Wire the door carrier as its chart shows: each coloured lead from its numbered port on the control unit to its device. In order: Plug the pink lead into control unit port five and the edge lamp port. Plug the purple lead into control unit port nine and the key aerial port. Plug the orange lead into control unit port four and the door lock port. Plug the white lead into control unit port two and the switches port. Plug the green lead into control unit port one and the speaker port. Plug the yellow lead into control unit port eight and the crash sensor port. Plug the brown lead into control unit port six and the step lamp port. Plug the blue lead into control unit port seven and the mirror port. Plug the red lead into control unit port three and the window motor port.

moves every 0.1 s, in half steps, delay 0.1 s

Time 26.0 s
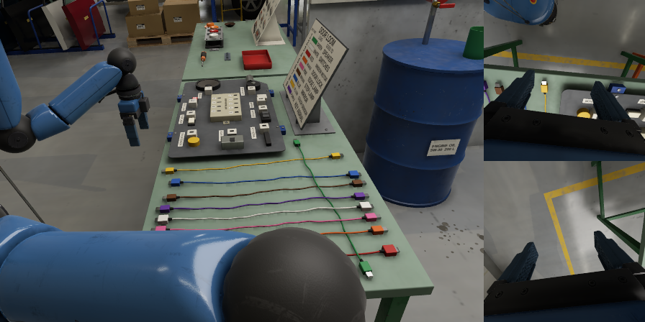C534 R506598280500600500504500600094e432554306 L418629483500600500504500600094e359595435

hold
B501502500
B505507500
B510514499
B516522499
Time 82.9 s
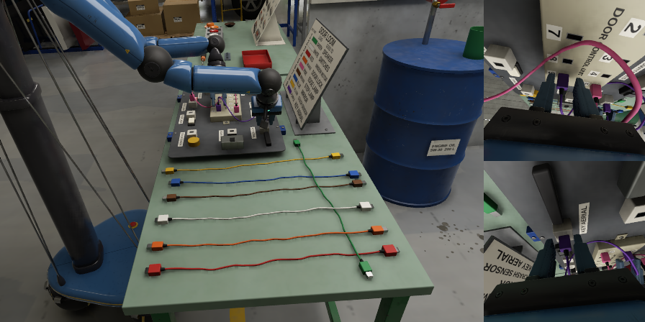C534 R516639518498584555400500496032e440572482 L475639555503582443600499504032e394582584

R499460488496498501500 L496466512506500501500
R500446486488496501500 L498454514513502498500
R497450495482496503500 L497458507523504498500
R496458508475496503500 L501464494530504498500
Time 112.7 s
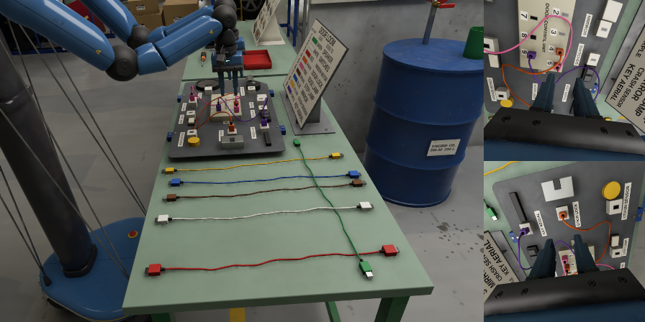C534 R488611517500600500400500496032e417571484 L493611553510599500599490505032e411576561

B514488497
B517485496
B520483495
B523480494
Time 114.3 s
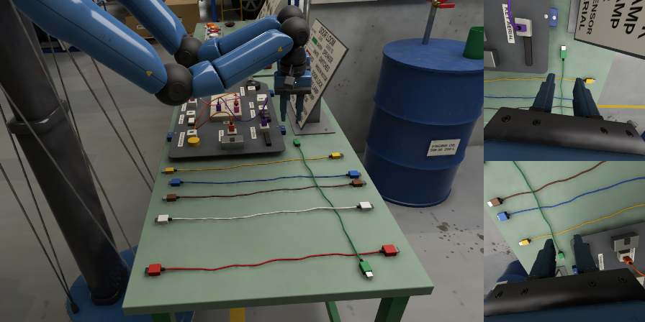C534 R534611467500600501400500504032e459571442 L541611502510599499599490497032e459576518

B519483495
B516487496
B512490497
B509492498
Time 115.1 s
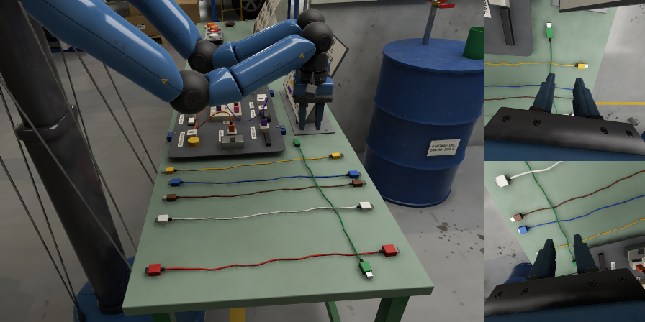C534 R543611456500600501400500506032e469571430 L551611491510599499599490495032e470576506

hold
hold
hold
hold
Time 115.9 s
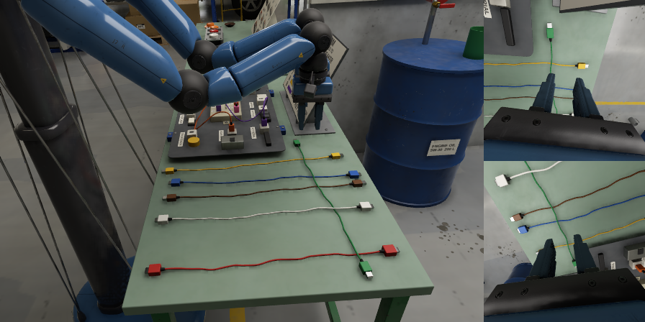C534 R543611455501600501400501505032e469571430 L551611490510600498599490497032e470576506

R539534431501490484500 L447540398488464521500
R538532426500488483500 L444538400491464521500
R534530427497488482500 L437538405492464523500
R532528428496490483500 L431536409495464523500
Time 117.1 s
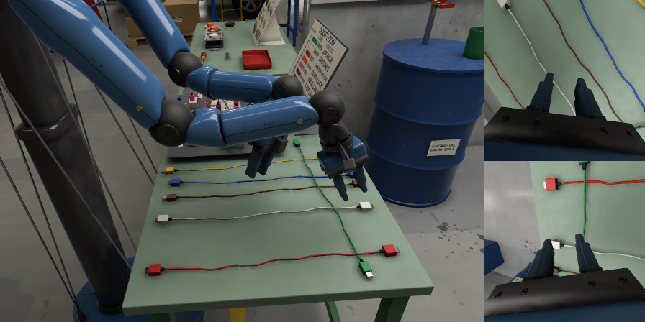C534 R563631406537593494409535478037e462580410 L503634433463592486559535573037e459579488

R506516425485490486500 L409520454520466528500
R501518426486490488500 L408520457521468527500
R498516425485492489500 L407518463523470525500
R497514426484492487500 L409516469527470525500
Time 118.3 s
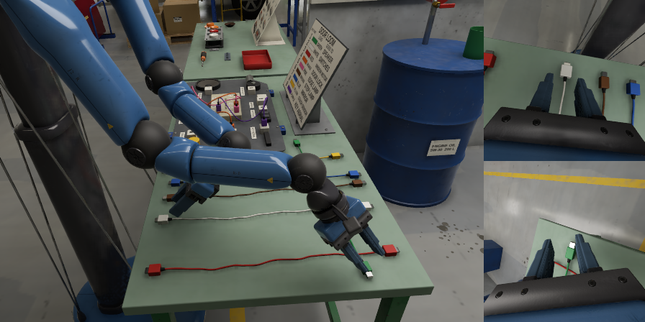C534 R561639366557578476423541451037e450586400 L453643416431572498497500600037e446581478

hold
hold
hold
R499496498
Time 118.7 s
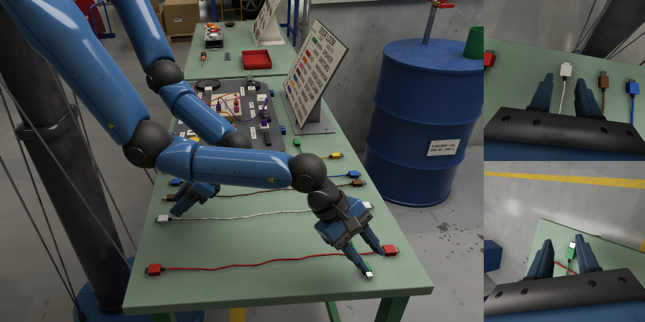C534 R561639366557578476423541451037e450586400 L453643416430572498497500600037e446580478

hold
hold
hold
L475518503498500511500
L453536506498500521500
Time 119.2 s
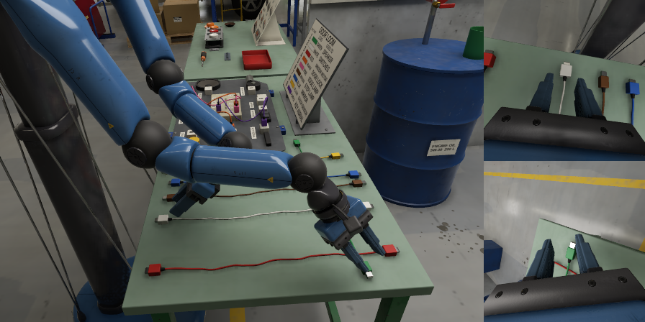C534 R561639366557578476423541451037e450586400 L453644416430571498497500600037e446580478

L460534506499500520500
L478526501499500516500
L490522500499500513500
L497516500499500508500
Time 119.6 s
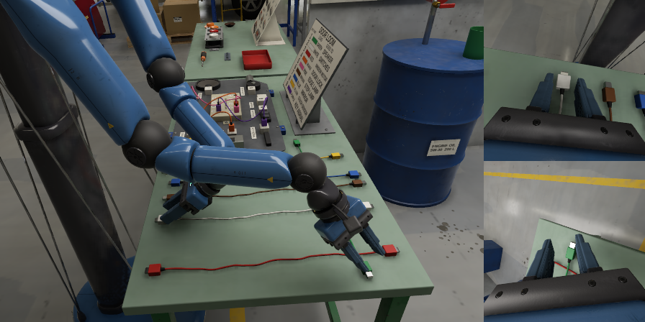C534 R561638366557578476423541451037e450586400 L445651417420560497497500600037e450575472

hold
L498502501501500502500
L498500501
L500498500500500500463
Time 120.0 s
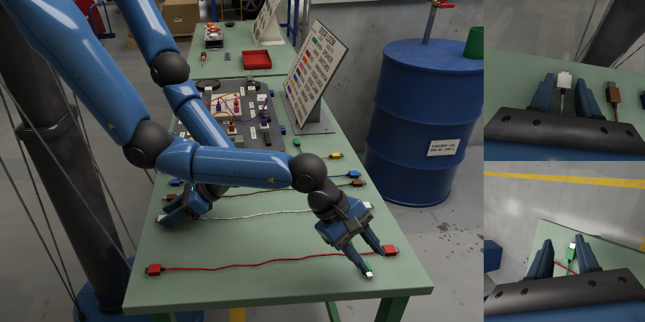C534 R561639366557578476423541451037e450586400 L445653417418557497497500600037e453572470

hold
hold
hold
hold
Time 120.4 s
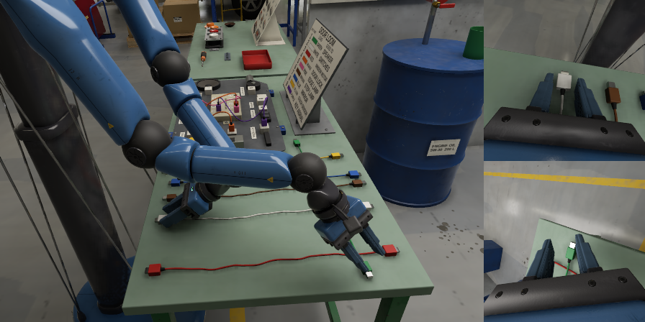C534 R561639366557578476423541451037e450586400 L445652417418557497497500600036e453572469

hold
hold
hold
L502492496499500491500
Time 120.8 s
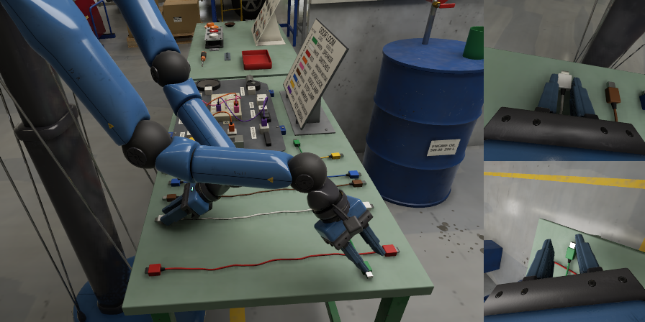C534 R561639366557578476423541451037e450586400 L445652417418557497497500600023e453572469

L507484493500502483500
R500498503 L502478496499502481500
R501498504500498500500 L500472500497500482500
R503500508497496500500 L502468506492502481500
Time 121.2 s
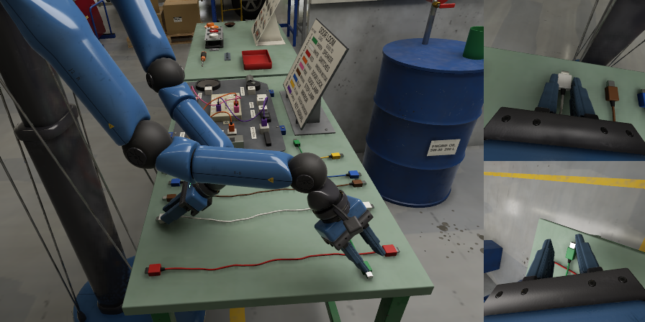C534 R561639366557578476423541451037e450586400 L446649416424565498498501600023e446579476

R505502514493492497500 L505468511486506480500
R507504527492486496500 L509472513477512482500
R511504536489482495500 L514478512469518480500
R512504541487478495500 L518480512463520479500
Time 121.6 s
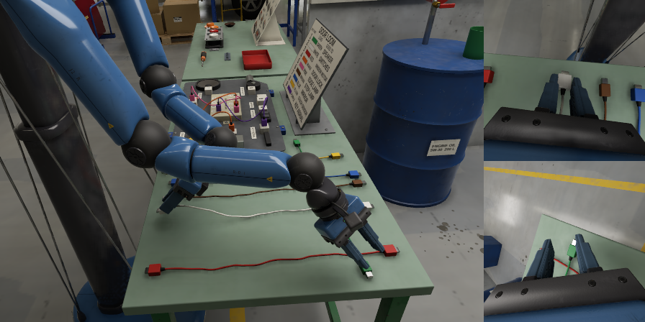C534 R563639369560576477427540445037e450586401 L447643418435576493503512599023e439586486

R511506544485476493500 L521480512462522481500
R510504545485476493500 L520486515462526478500
R508504546485478493500 L520492515464526474500
R509502547484478492500 L520494515466526473500
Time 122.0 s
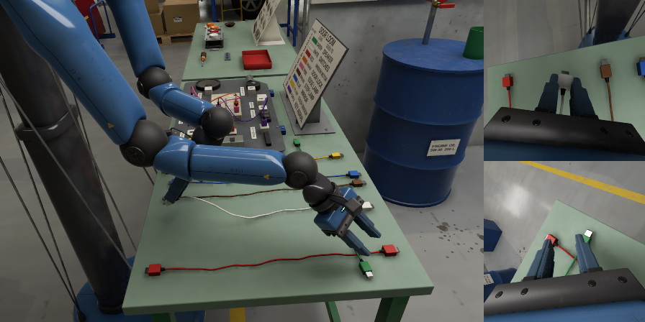C534 R565640380568571480442536427037e447588404 L452639421447582479528540587023e432591497

R506502547484476492500 L522494517466526473500
R505500548485476493500 L522496517468526472500
R505498548484478492500 L520496518471528469500
R503500549484478492500 L518496519472528468500
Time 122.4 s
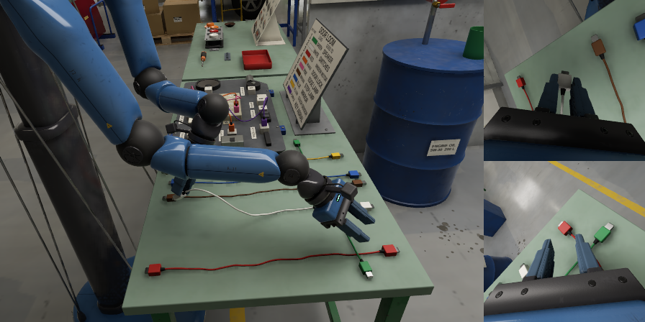C534 R567641390574565484456530415037e445589406 L457638424459585468551551570023e428593503

R500500549484478492500 L519498521474526467500
R500500549484478492500 L518498522475526464500
R499502550484478492500 L518498522476528463500
R496502550484478492500 L516494523479528463500
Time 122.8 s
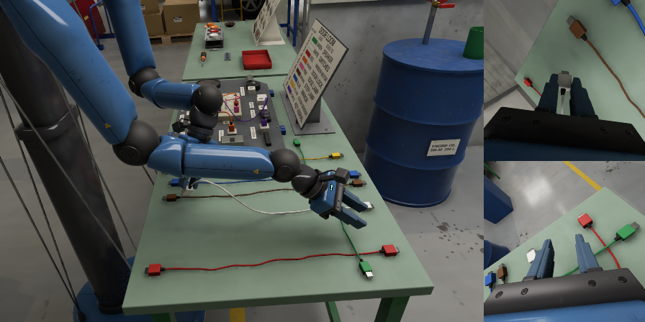C534 R567641400581558489473521406037e442590409 L461637429474587458576546546023e421595511

R496500550483478490500 L515488524481526462500
R495500548485480489500 L515480524483526458500
R491502550485480489500 L516472526485526459500
R490504551485480489500 L514466527487526458500
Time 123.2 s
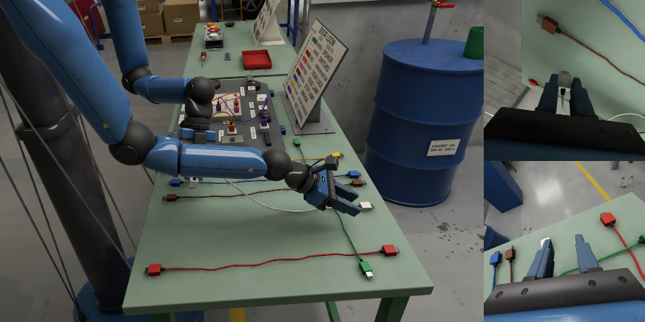C534 R566641411586551496489510401037e438591411 L465634434490585448594525522023e414595519

R489504547486480490500 L510464525489524461500
R492504527491488494500 L506478515493516476500
R499502508
L502500499
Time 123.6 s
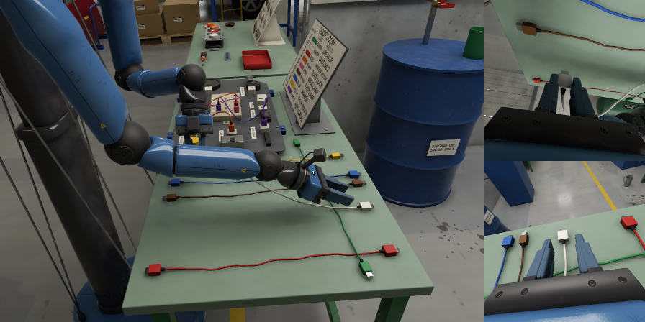C534 R564642421589545502503500400037e436592412 L467628439503582442600500504023e407595525

hold
hold
hold
R531514505500500510500
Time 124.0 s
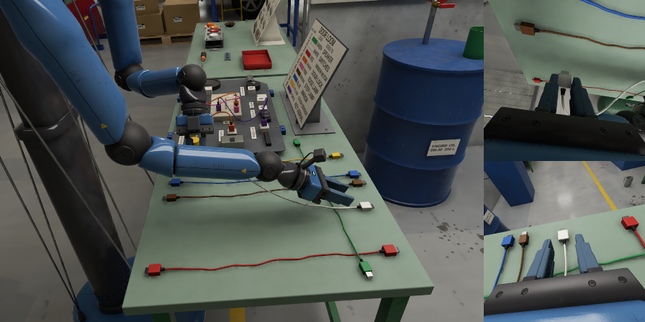C534 R564642421589545502503500400037e436592412 L467628439502582442600500504023e407595525

R557530508499498520500
R559532507499498520500
R542532504499500516500
R522528504
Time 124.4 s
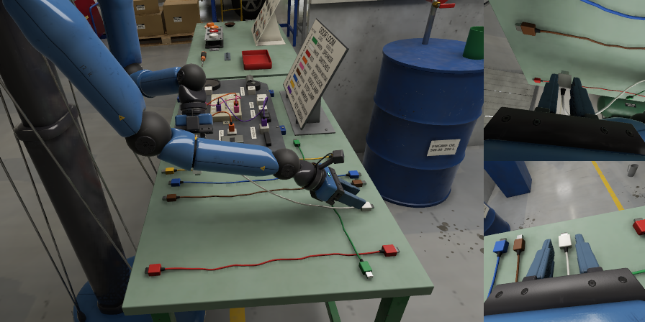C534 R574647422584554503504500400037e450586413 L467628439503582442600500504023e407595525

R504522502 L497498500
R497512500501500502500
hold
hold
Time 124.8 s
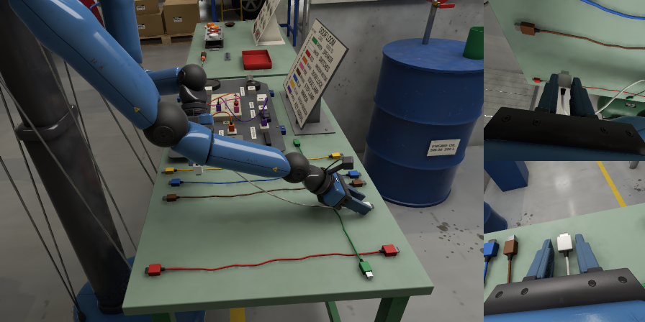C534 R577652422582557503503500400037e458582414 L467628439502582442600500504023e407595525

R501500502500500500463
hold
hold
hold
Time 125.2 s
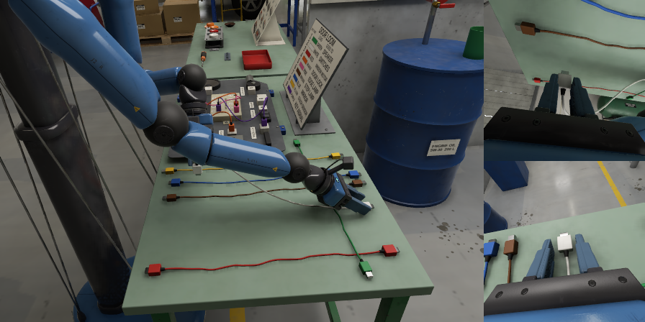C534 R577652423582557503503500400033e458582414 L467628439502582442600500504023e407595525

hold
hold
hold
hold
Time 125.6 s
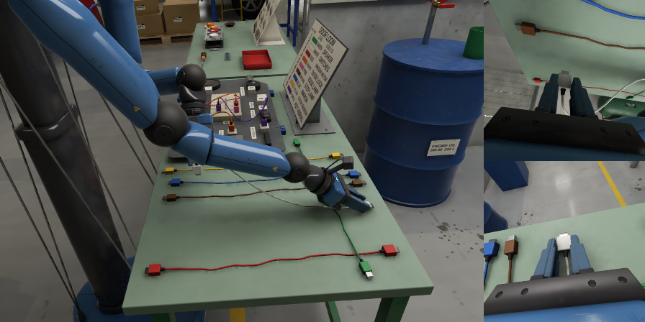C534 R577652423582557503503500400023e458582414 L467628439502582442600500504023e407595525

hold
R477484499501500492500 L500500500
R457466498503502483500 L503500500502500499500
R455462495506506488500 L509502499503500498500
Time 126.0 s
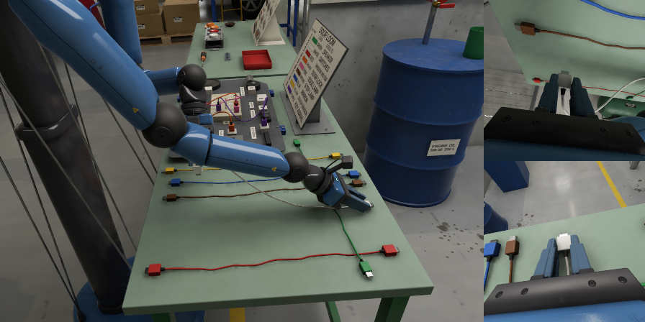C534 R575651423583556503503500400023e454584414 L467628439502582442600500504023e407595525

R467462494513510494500 L519502499505502497500
R484472494520518503500 L533504498508504494500
R500484493524522513500 L546506499511506492500
R510488493528526519500 L553508502511506492500
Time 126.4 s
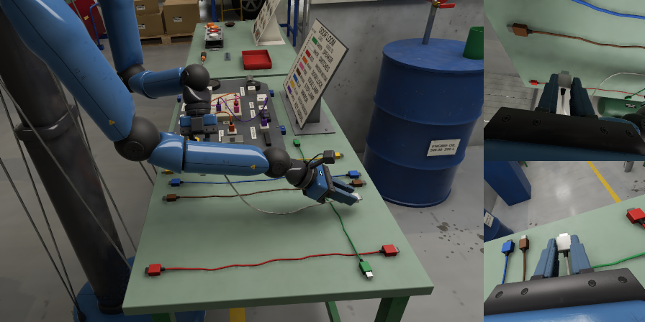C534 R567643421586552501495510401023e441590413 L471628439504584445600497502023e410595522

R511488495532530521500 L556506502513506491500
R509486496531532522500 L556502502513506491500
R505488497531532522500 L555498505514506492500
R502490499531532522500 L555496505514506492500
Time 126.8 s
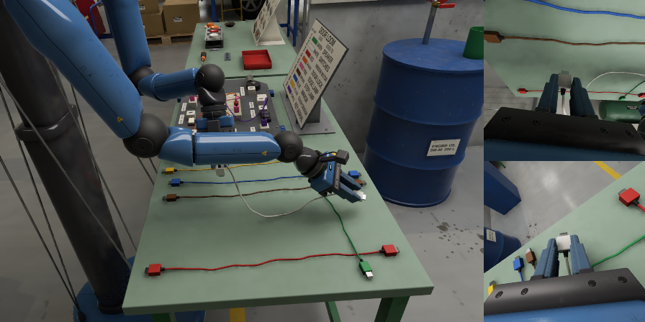C534 R570641420576565496470530409023e447588414 L484630439507588453600491497023e418595515

R498492501529532524500 L556496507514508492500
R497488502526534523500 L556494509515508494500
R495484503526534523500 L557490511515506494500
R492480506526536523500 L557486511515506494500
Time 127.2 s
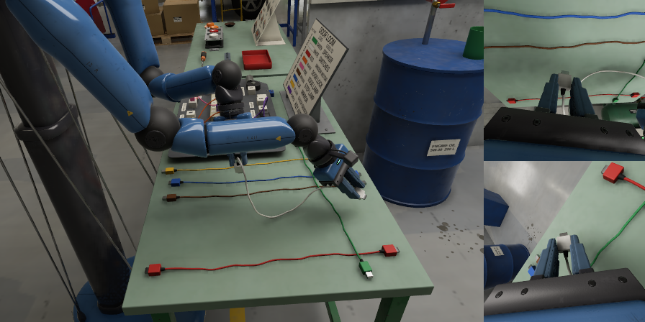C534 R570639420562578495443541429023e454584414 L496629441509593463599486490023e428594508

R489476505523536523500 L555486512515506494500
R486472508522536524500 L555482515514506495500
R484468509522538524500 L554480518515506497500
R481466508519538523500 L556478519515504497500
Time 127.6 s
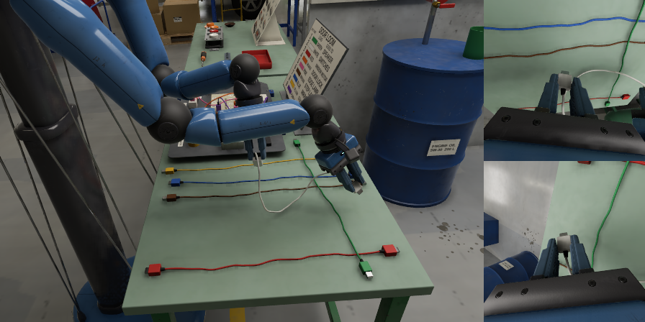C534 R567634421546589495420540456023e461580415 L509626444511596473597484483023e438591502

R480462509517538524500 L556474519515504497500
R478458511516540526500 L554472521516506498500
R474456511514540527500 L551470523516506498500
R471452511513540525500 L550466526516504498500
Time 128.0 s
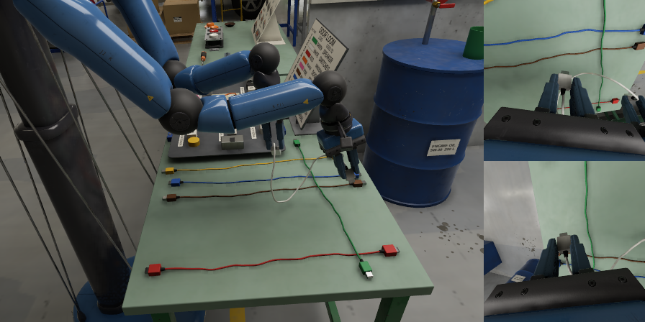C534 R563625423528596496405527488023e467575416 L521620448511598484596485477023e449586497

R468446510511540526500 L550462526514504500500
R465442510508540529500 L550460529516506501500
R468444510507536527500 L545462529516504501500
R480466507502522516500 L526476516
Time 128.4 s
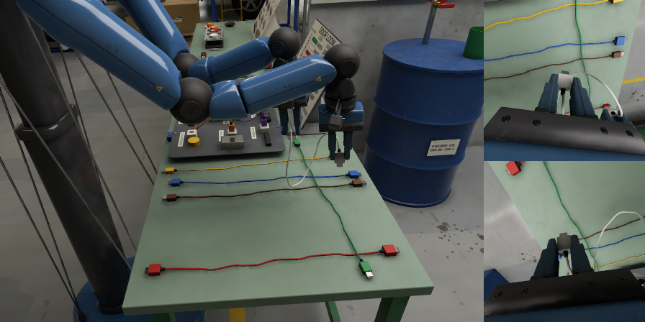C534 R555612426505600500403505523023e475569417 L534611455511599497595489471023e462578492

L508492504
R497498500501500502500
hold
hold
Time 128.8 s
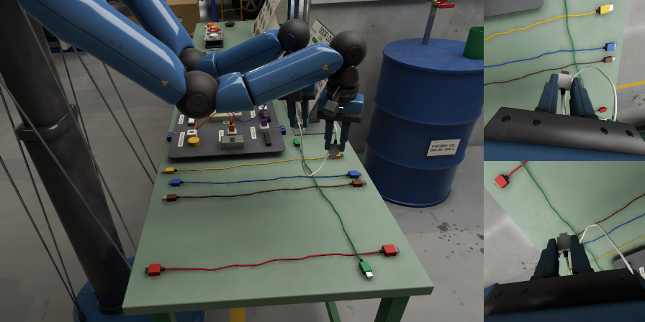C534 R553609427500600500404500530023e476568417 L536610456511599499595490471023e463578492

hold
hold
R501502502
R501502502
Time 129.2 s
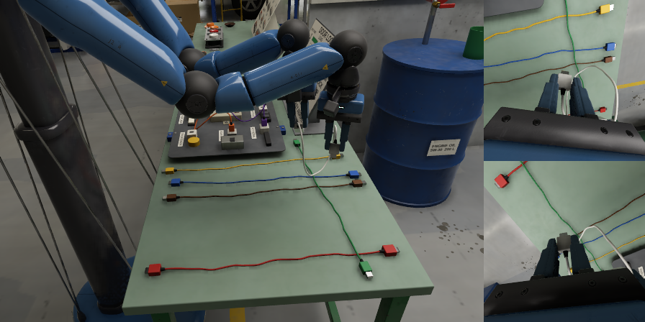C534 R553610427500600500404500529023e476568417 L536610456511599499595489471023e463578492

hold
hold
hold
B498504502
B496510507
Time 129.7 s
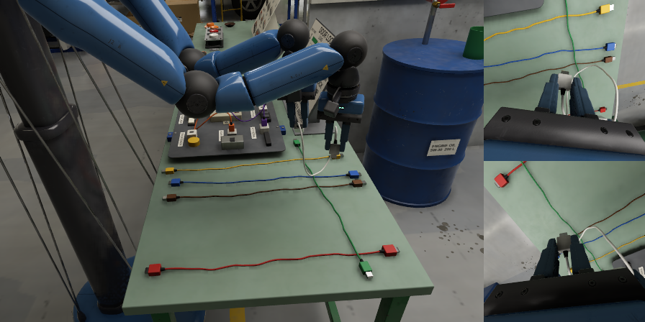C534 R553610427500600500404500529023e476568417 L536610456511599499595489471023e463578492

L498498504500502500500 B492518512
B489524516
B486531520
B484536525
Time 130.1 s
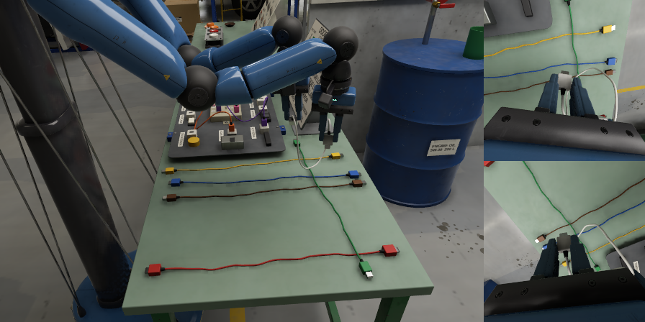C534 R552610442500600501403499525023e474568427 L533610470510599500596490474023e459578502

B481540528
B480543530
B479547531
B478548532
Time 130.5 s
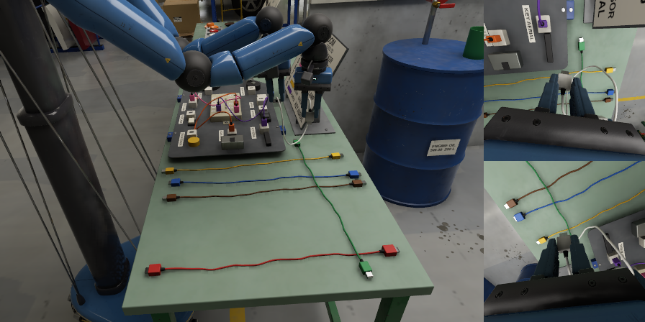C534 R544610480500600500401500515023e468568460 L522610506511599501598490484023e445578532

B477549534
B477548534
B478547532
B479544530
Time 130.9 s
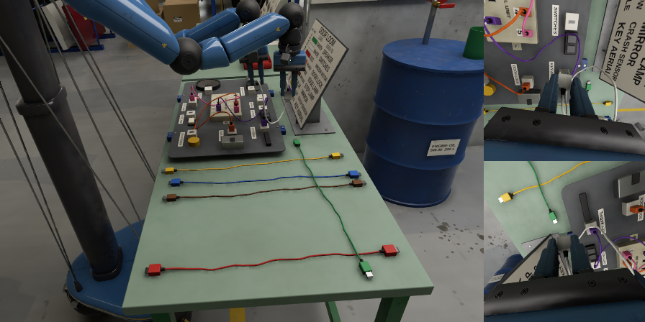C534 R533610513500600500400500506023e461568482 L509610538511599501599490493023e432578552

B481540527
B484535524
B487531521
B489525517
